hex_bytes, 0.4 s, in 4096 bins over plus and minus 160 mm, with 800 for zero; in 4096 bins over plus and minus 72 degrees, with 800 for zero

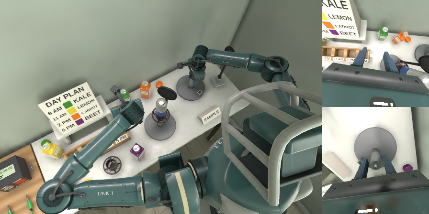R 192 951 620, -1 100 0, -33 -1 94, 41. L -132 783 373, -27 83 48, 91 5 42, 48. Base. Camera 1040, 2 90 43, 100 -2 0

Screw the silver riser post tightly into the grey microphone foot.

7FD80480A807802305A0C800800800800800800907800800800
